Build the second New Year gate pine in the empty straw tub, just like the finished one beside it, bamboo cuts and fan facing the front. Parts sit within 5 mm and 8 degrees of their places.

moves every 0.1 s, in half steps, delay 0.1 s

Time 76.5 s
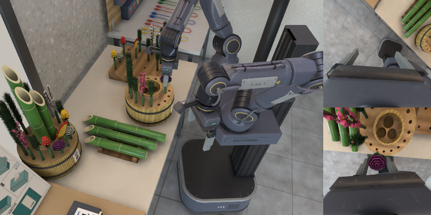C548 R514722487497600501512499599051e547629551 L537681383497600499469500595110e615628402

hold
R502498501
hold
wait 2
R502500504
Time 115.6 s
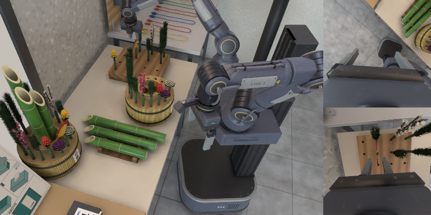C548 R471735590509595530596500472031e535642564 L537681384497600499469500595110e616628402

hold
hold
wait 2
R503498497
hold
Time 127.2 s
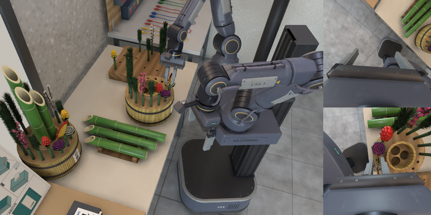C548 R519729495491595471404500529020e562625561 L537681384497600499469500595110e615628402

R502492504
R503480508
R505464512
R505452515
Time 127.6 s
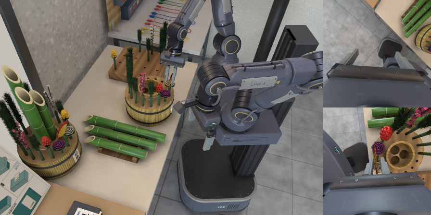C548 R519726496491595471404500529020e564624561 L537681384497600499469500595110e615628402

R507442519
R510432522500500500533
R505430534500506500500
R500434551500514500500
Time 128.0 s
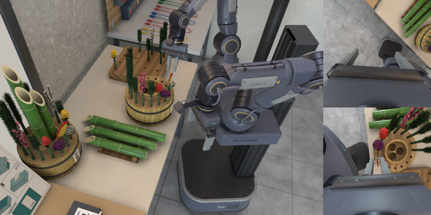C548 R520713500490595471404499529020e576623565 L537681384497600499469500595110e615628402

R496450574500520500500
R495472591501522498500
R491486601501524498500
R490494603500524500500
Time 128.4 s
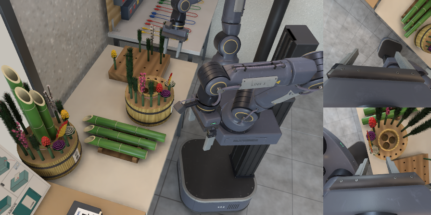C548 R519704517486595472410500544053e591623567 L538681384497600499469500595110e615628402

R491494604500522500500
R491494604500522500500
R491494604500524500500
R491494604500524500500
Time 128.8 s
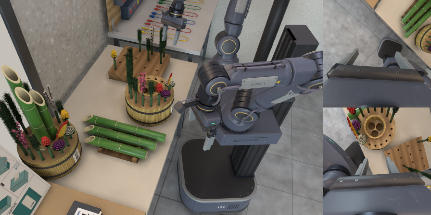C548 R517703540482595474419500559053e601623566 L538681384497600499469500595110e615628402

R491494604503524500500
R491494604503524500500
R490494606500524500500
R493494605500522500500
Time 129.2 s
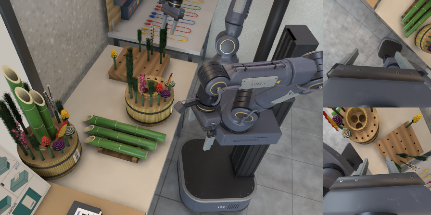C548 R515701562478595478431500572053e602623564 L538681384496600499469500595110e615628402

R492502600503522500500
R490512587503522500500
R490522563500518500500
R492528530500510500500
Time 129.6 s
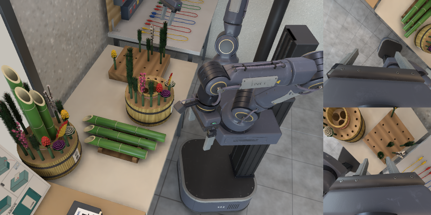C548 R513703584474595482444500583053e595622564 L538681384496600499469500595110e615628402

R496520507
R500508500
hold
hold
hold
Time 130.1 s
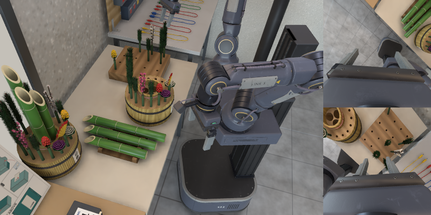C548 R512706585474595483445500584053e594622565 L538681384496600499469500595110e615628402

hold
hold
R501500498
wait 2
R498512496500502500500
R494526495
R489542491
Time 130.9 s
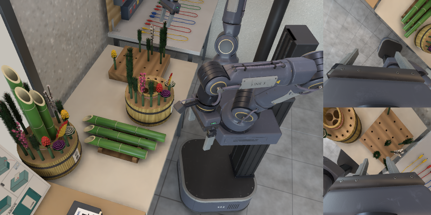C548 R512707584474595483446500584053e593622565 L538681384496600499469500595110e615628402

R487550491
R489544491
R494532495
R497516497
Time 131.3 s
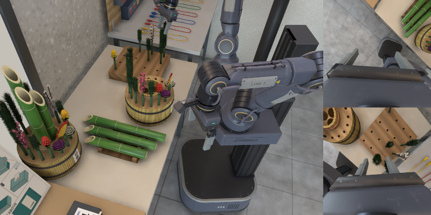C548 R509717582474595483446500584053e587623567 L537681384497600499469500595110e615628402

R500504500
hold
R503498500500500500474
hold
hold
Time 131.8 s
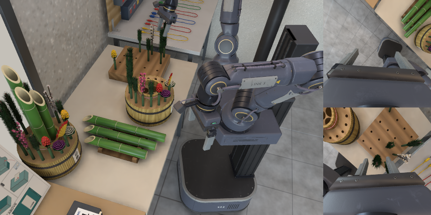C548 R509719582474595483446500584053e586623567 L538681384497600499469500595110e615628402

hold
hold
hold
hold
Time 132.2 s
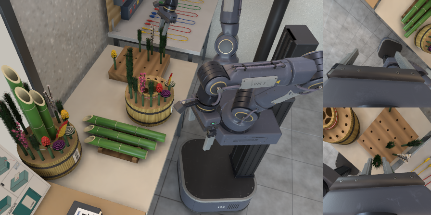C548 R509719582474595483446500584030e586623567 L538681384497600499469500595110e615628402

hold
R500486500
R500472500
R502454501
R503440500
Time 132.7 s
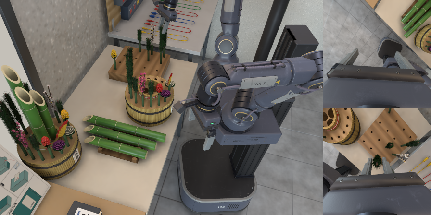C548 R508715582474595483446500584030e587623567 L537681384497600499469500595110e615628402

R501426498
R500420497
R492418482499494502500
R481428462499490502500
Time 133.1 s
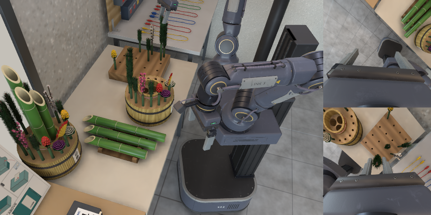C548 R508699581474595483446500584030e594622565 L538681384497600499469500595110e615628402

R469446438500488500500
R458462421500486500500
R455474415500486500500
R455478412500486500500
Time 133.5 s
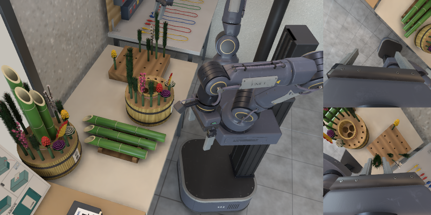C548 R501688567476595481438500578030e592622566 L538681384496600499469500595110e615628402

R456480414500488500500
R456478414499488502500
R456478411499486502500
R456478414500486500500
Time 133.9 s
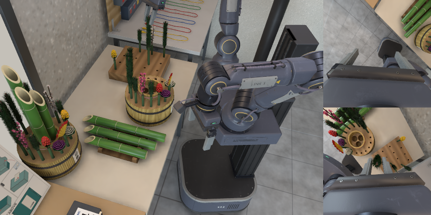C548 R491684548478595479430500572030e583623567 L537681384496600499469500595110e615628402

R455478412500486500500
R456478414499488502500e436510491
R461480420499488502500
R466482430500488500500
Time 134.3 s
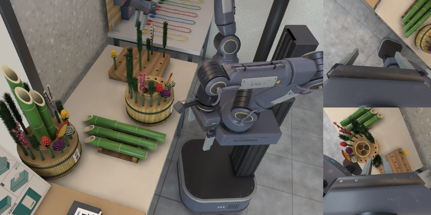C548 R481679529480595477424500565030e569624565 L537681384496600499469500595110e615628402

R474486445499492502500
R485490466499496502500
R495492485
hold
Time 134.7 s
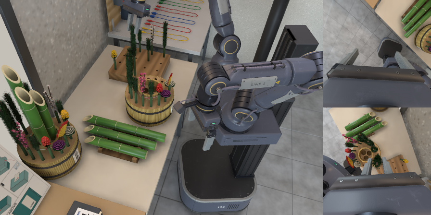C548 R475677518481595475420500561030e559626561 L537681384496600499469500595110e615628402

hold
R502500501
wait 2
R503498503
hold
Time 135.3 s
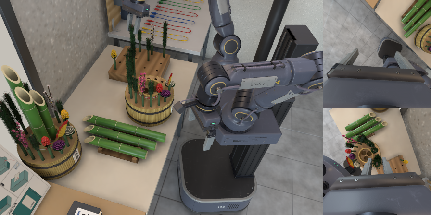C548 R475677518481595475420500561030e559626561 L537681384497600499469500595110e615628402

hold
hold
R503512503
R503526503
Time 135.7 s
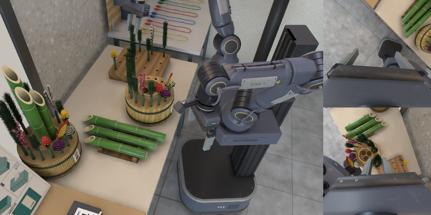C548 R475677519481595475420500561030e559626561 L537681384497600499469500595110e615628402

R503540503
R504548501
R504550501
R504546501
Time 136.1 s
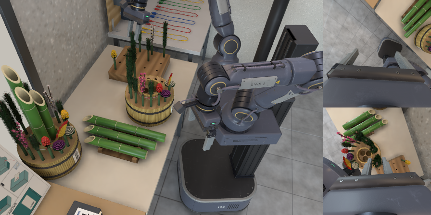C548 R475687519481595475420500561030e559626562 L537681384497600499469500595110e615628402

R504544498
R507546495
R507538495
R505530497
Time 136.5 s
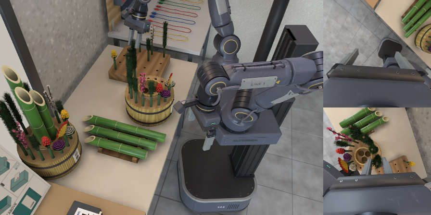C548 R476697518481595475420500561030e558627563 L537681384497600499469500595110e615628402

R504516498
hold
hold
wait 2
R503500500498500499518
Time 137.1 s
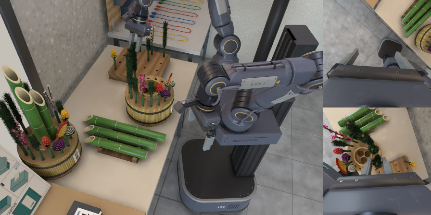C548 R476700518481595476420499561029e558627563 L537681384497600499469500595110e615628402

hold
hold
hold
hold
hold
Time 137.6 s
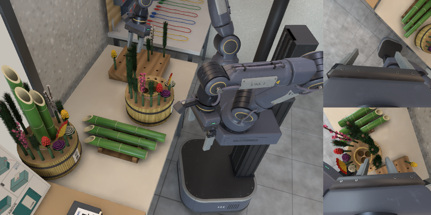C548 R476700518481595475420500561047e557627563 L537681384497600499469500595110e615628402

R505492504
R506482505
R509468508
R511454512
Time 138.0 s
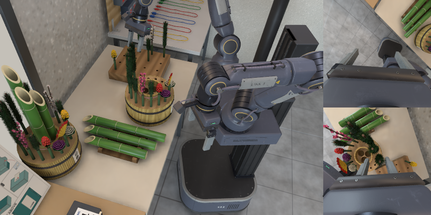C548 R477699518481595475421500561047e558627563 L537681384497600499469500595110e615628402

R512442516
R515432519
R506438529501506498505
R486458546503518497500
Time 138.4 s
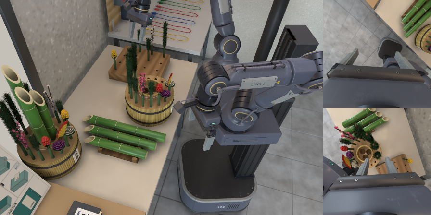C548 R479687521481595475421500561047e563626564 L537681384497600499469500595110e615628402

R464492562504526495500
R452528573504528495500
R445552577504530495500
R444560579504530495500
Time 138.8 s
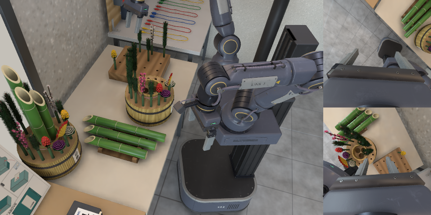C548 R472684533480596481432501573052e560627564 L537681384497600499469500595110e615628402

R447560576503528497500
R448562574503528497500
R449566573504528495500
R452570567504526495500
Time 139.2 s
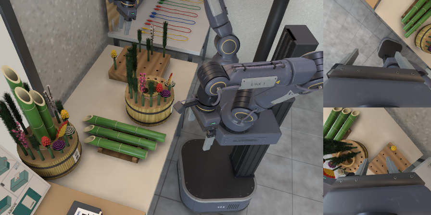C548 R460698550480597487449501586052e549632565 L537681384496600499469500595110e615628402

R453578560503526497500
R458584554503524497500
R467588540503520497500
R475594529503518497500
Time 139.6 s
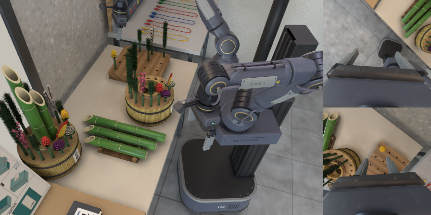C548 R450715563482598493467501594052e537641566 L537681384496600499469500595110e616628402

R484578515503514500500
R493556508502508501500
R500530500500504500500
R501512498
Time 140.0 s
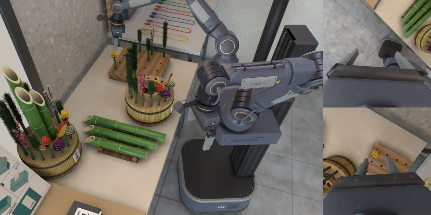C548 R445732568483598496477500597052e529648566 L537681384497600499469500595110e616628402

hold
hold
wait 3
R503496500
hold
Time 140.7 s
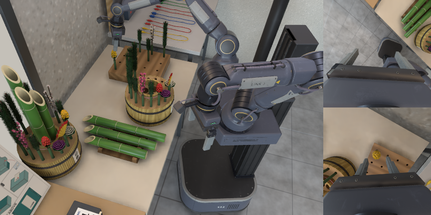C548 R445734567483599496478500597052e529649566 L537681384497600499469500595110e616628402

hold
hold
R500512500
R498528499
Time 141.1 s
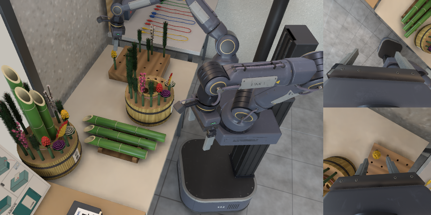C548 R445734567483598496478500597052e529649566 L537681384497600499469500595110e616628402

R494544498
R491550498
R493546499
R497534500
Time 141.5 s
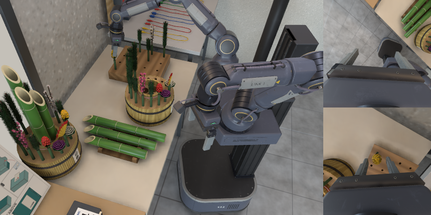C548 R443744567483599496477500597052e525653566 L537681384497600499469500595110e616628402

R500518500
hold
hold
R502498501500500500475
hold
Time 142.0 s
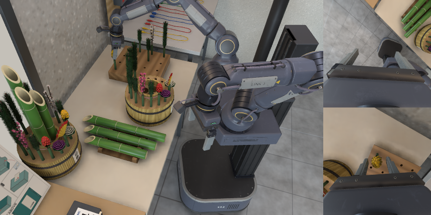C548 R443747567483599496478500597052e524655566 L537681384497600499469500595110e616628402

hold
hold
hold
hold
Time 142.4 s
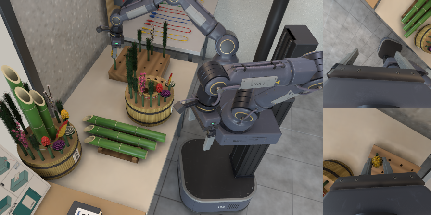C548 R443747567483599496478500597031e524656566 L537681384497600499469500595110e616628402

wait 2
R501484498
R501470498
R503452500
R503440500
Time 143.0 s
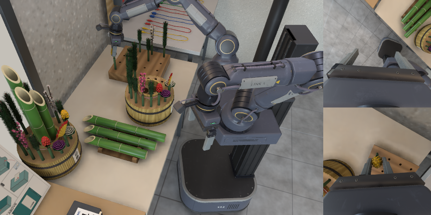C548 R443742567483599496478500597031e525653566 L537681384497600499469500595110e616628402

R503426500
R504416498500502500500
R518416489500508500500
R535422478500514500500
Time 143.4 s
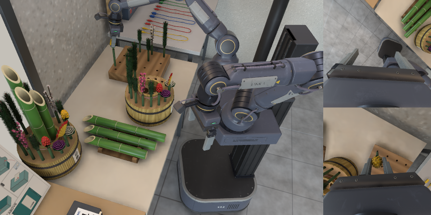C548 R444727566483598496479500598031e528649565 L537681384497600499469500595110e616628402

R557432462500518500500
R572450451500520500500
R580460445500520500500
R583462445500520500500
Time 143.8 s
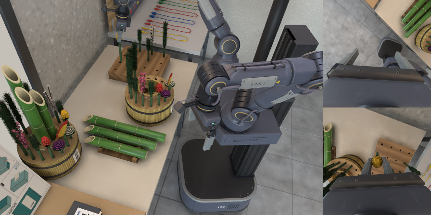C548 R456714558482598499492500600031e540637561 L537681384497600499469500595110e616628402

R582464447498520499500
R583464445500520497500
R583468445500520497500
R584470444500522500500
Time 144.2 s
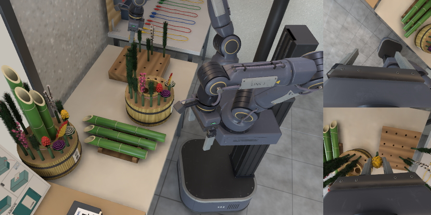C548 R473707546483598502508500600031e555627559 L537681384497600499469500595110e615628402

R583474445500522500500
R584476444500520500500
R586482442498520499500
R586488442498520499500
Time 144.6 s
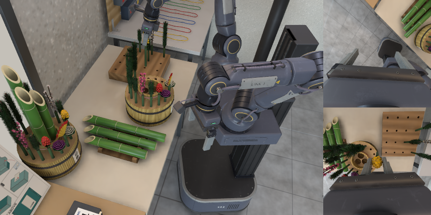C548 R491702533482598504523500597031e569623560 L537681384497600499469500595110e615628402

R586494442498520499500
R586498442500520500500
R580508448500520500500
R567520457498518499500
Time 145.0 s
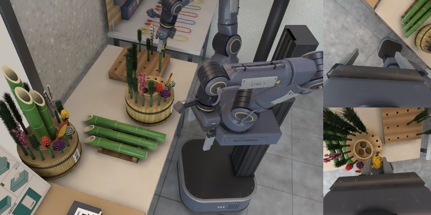C548 R509701520483598507537500593031e578622562 L538681384497600499469500595110e615628402

R544528472498514499500
R519528487
R505518497
R502506501
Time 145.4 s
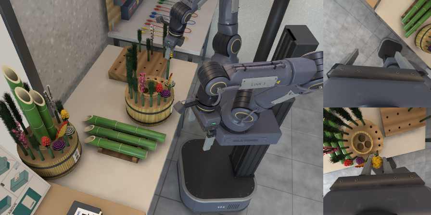C548 R517706515484598508545500589031e579621562 L538681384497600499469500595110e615628402

R502498501500502500500
R502498501
hold
hold
hold
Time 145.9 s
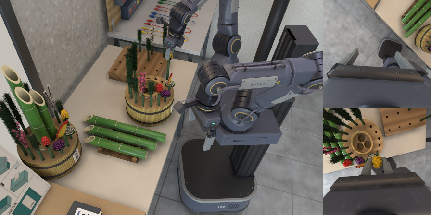C548 R517707515484598508545500589031e579621561 L538681384497600499469500595110e615628402

R500500503
hold
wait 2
R506516500
R507532498
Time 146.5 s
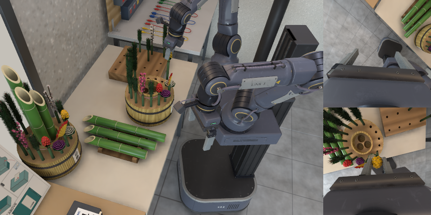C548 R517707515484598508545500589031e579621561 L538681384497600499469500595110e615628402

R506540500
R504536501
R504522501
hold
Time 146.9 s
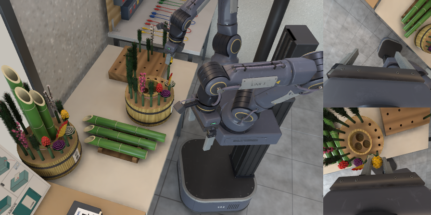C548 R518715515484598508545500589031e576621560 L538681384497600499469500595110e615628402

hold
hold
R502500501
R502506501
R502510501
